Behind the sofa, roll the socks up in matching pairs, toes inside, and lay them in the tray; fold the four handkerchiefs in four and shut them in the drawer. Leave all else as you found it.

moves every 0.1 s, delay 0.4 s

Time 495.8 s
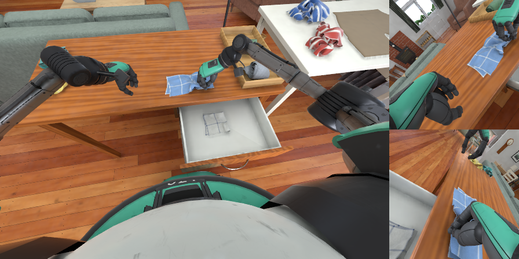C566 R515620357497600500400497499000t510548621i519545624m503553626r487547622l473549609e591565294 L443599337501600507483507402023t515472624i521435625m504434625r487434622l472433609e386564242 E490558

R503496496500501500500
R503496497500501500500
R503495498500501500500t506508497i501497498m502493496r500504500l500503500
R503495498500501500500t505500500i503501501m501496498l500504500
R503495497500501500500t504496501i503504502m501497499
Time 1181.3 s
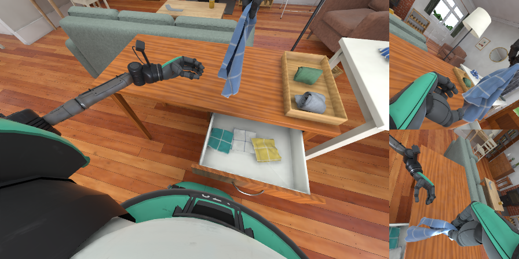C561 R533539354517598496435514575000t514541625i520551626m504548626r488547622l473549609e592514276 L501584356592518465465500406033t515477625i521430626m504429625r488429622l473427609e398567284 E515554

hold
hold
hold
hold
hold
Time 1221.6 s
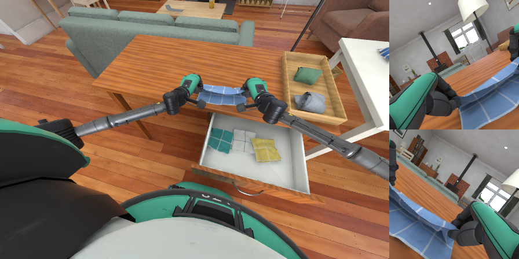C561 R552614362489582556498443582000t515541625i520551626m504547626r488547622l473549609e608570247 L504613367535580549477558422000t518457624i517446626m504454624r487453622l472451609e407577284 E515554

R498503490505500500500 L497505491505500499500e497504492
R498506492505500500500 L498506492504500498500
R498507494505500500500 L498506493504500498500
R499508496504500500500e496507496 L499508496504500499500
R500508499 L500508500
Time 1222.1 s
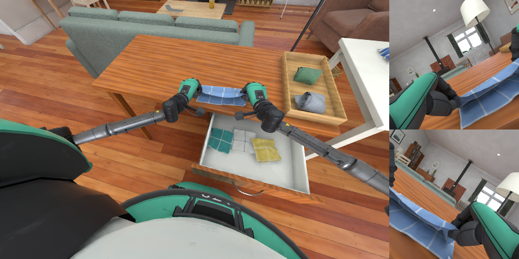C561 R551614357489576564500436577000t515541625i520551626m504547626r488547622l473549609e608575241 L502614363535576555479564426000t518457624i517447626m504454624r487453622l472451609e405580279 E515554

R500506500 L501506501
hold
R500500500
hold
Rl500501500 Lt499482493m500501499
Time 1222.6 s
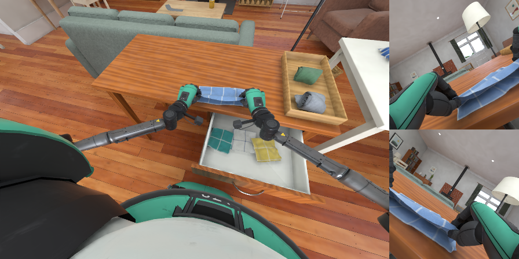C561 R550618355489572569500431572000t515541625i520551626m504547626r488547622l473549609e606578237 L502618360537571560480569430000t518457624i517447626m504454624r487453622l472451609e405582276 E515554

Rt502512495i501493497m500500498r499504501l499505501 Lt498490495i503510496m500496500r500496500l499496500
R500499500t501498498i501505499m500511500r499513501l498510501 Lt498504499i503499499m500489501r500487501l499490501
Rt500488500i501512501m500517500r500516500l499516501 Lt497514500i502494498m500483502r500484500l500484500
Rt500485501i500514500m500517501r501511499l500512500 Lt496515500i501489499m500487501r500489500
Rt500487501i500512500m500510500r501508499 Lt498514501i501487500m500489501r500492499l501493499
Rt500495500i500505499r500505500l501505499 Lt499505500i501492500m500495500r500495500l501495500
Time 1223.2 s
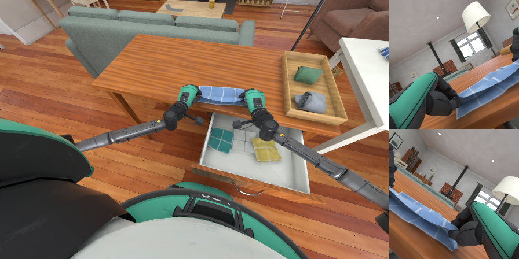C561 R550618355489572569500431572000t515541624i521552626m504549625r487549622l472551609e606579237 L502618360537571560480569430000t519457624i519446626m504453623r487451622l472449609e406582275 E515554

Li500498500
Lm500499500
Rl500501500 L500499500
hold
R500499500
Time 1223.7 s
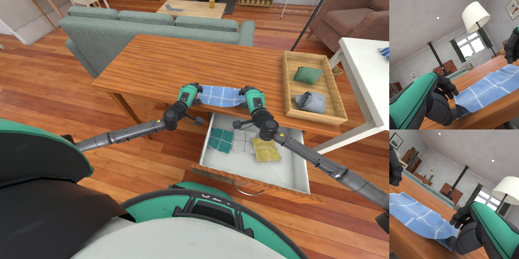C561 R550618355489572569500431572024t515527624i521566625m504566625r488566622l472566609e606579237 L502618360537571560480569430024t515473624i521434625m504435625r487434622l472433609e406582275 E515554

L500499499
hold
R500499499
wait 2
R499499493 L499498493
R498498486 L498496486
R498496483 L498495483
R497493484 L498493484
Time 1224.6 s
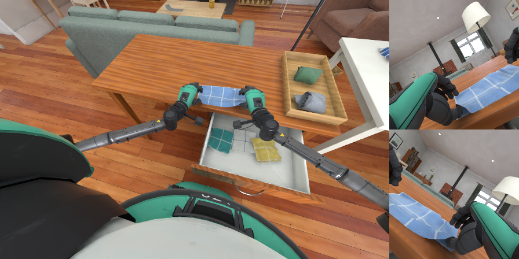C561 R550618354489572569500431572024t515527624i521566625m504566625r487567622l472568609e606579237 L502618360537571560480569430023t515473624i521434625m504434625r487434622l473432610e405582275 E515554

R497490486 L498491486
R498488488 L498488488
R499486490 L499486490
R499484492 L499484492
R499483494 L499483494
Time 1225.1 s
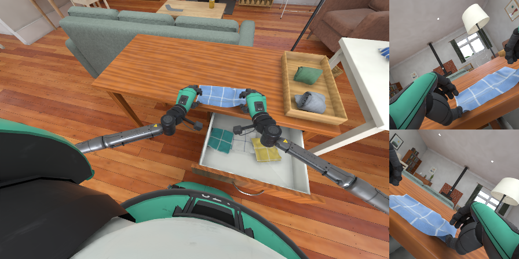C561 R549616347489572569500431572024t515527624i521566625m504566625r487567622l472568609e608578233 L501616353537571560480569430023t515473624i521434625m504434625r487434622l473432610e402581273 E515554

R499483496 L499483496e494491504
R499483497 L500483497
R499483498 L500483498
R500489499e504494502 L500489498
Re502496502
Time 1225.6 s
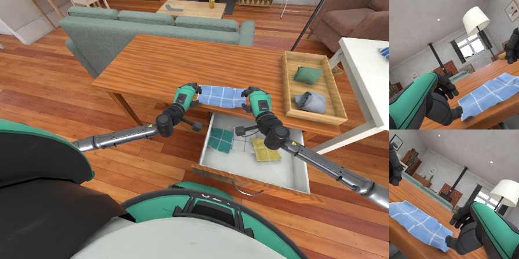C561 R549608343489572569500431572024t515527624i521566625m504566625r487567622l472568609e612574230 L500608349537571560480569430023t515473624i521434625m504434625r487434622l473432610e399578272 E515554

hold
hold
R505498497498498500500 L505500503499506503500t500506500i500493500m500494500r500494500l500493500
R510496495496496499500 L510499506498511506500t500512500i500488500m500488500r500490500l500488500
R513495495495495499500 L512499508498513508500t500515500i500484500m500485500r500486500l500487500
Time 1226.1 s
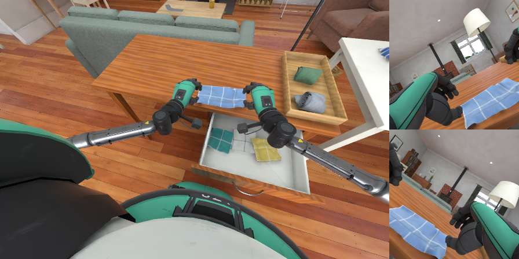C561 R549602342489572569500431572024t515527624i521566625m504566625r487567622l472568609e614571231 L500602348537571560480569430023t515473624i521434625m504434625r487434622l473432610e397575274 E515554

R512496494494495499500 L512499507498513508500m500489500r500489500l500491499
R512496494494495499500 L512499507498513508500l500494499
R512496494494495499500 L511499506498513508500
R512496494494495499500 L511500507497514508500l500498500
R512495494494495499500 L511500507497514507500
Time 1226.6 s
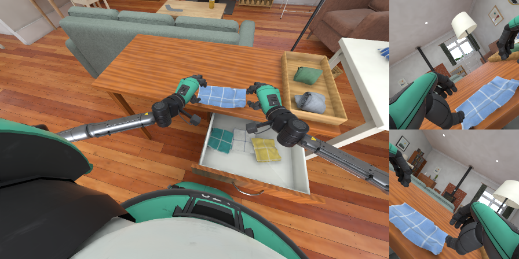C561 R552602341486575565496434575024t515527624i521566625m504566625r487567622l472568609e617567229 L504603350538575554467565432044t515483624i521423625m504424625r487424622l473421610e397572278 E515554

R512496494494495499500 L511499507497513507500
R511495495494495499500 L512500506498513508500
R511496494494495499500 L512500506498513508500
R512496494494495499500 L511500506497513508500
R511496495494495498500 L511500506497513508500
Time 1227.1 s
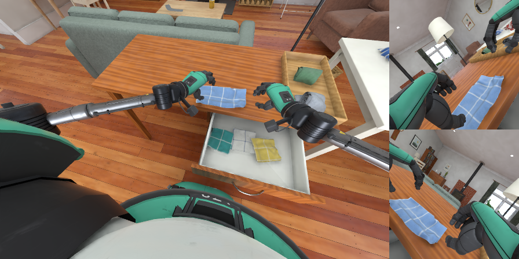C561 R559600337482582554486444581024t515527624i521566625m504566625r487567622l472568609e622556226 L511603354539583539440555442056t515489624i521418625m504418625r487418622l473415609e399564287 E515554

R510495495494495498500 L512501506497513507500e519460527
R510495495494495498500 L513503505497513507500
R510495495494495498500 L514503504497513508500
R509496495495496498500 L513504502497512507500
R507497496496497499500 L506501509499508506500e552432516
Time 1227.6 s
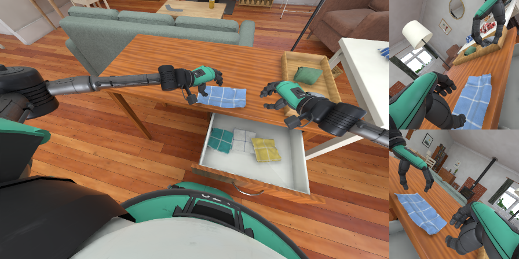C561 R564598334481588543476454585024t515527624i521566625m504566625r487567622l472568609e626546224 L517604356534590527421543457056t515489624i521418625m504418625r487418622l473415609e405551300 E515554

R506498496496497499500 L501500511499506506500e547450508
R507497496496496498500e501486501 L504502507498509507500e543467504
R508497495495495498500 L507506504497511508500e539484504
R510495496494495498500 L510504505497512508500e532495503
R510497494494495498500 L510506505497513508500e529503503
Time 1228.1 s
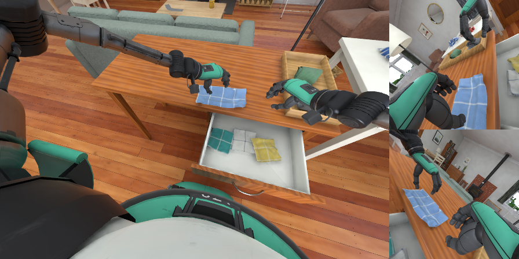C561 R569597331481592533468462587024t515527624i521566625m504566625r487567622l472568609e627539223 L522605360528594518409532473056t515489624i521418625m504418625r487418622l473415609e424521313 E515554

R509496493494494497500 L508507504498513508500e526507503
R509496492494493496500 L507507503498513508500e524509502
R509496493494493496500 L507508503498513508500e526514503
R510496493493493496500 L507510504497513508500e527517501
R510496493493493496500 L507510503498512508500e526519501
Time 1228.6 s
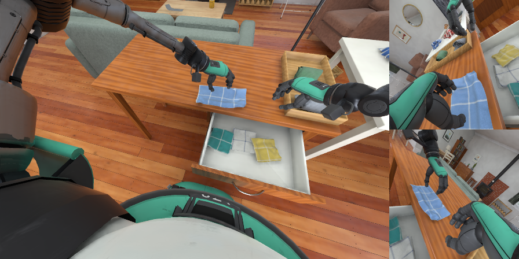C561 R574595328482596522459472587024t515527624i521566625m504566625r487567622l472568609e627533222 L526608362517598508402518493056t515489624i521418625m504418625r487418622l473415609e444513315 E515554

R509497492494493496500 L506511502498512507500e523523500
R506497494496495497500 L504507501499508505500e516517500
hold
L500500500500501500500
hold
